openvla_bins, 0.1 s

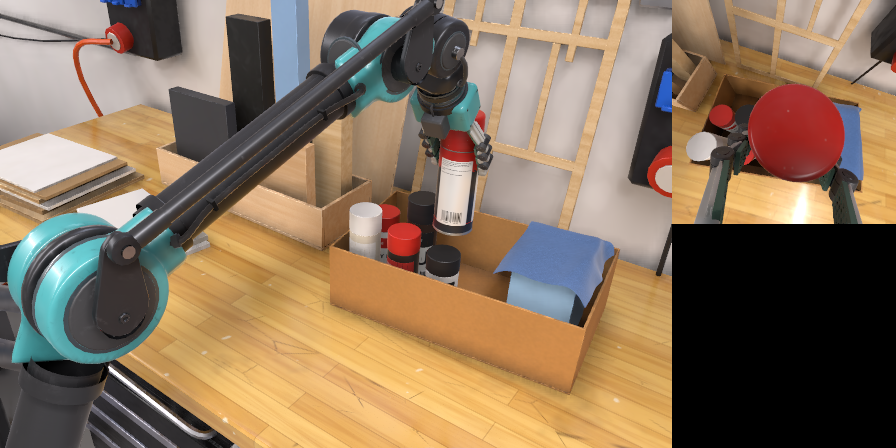R 194 -103 984, 31 49 82, 84 26 -47, 65. Camera 714, 0 -87 -50

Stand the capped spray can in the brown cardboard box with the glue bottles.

141 128 137 128 128 128 119
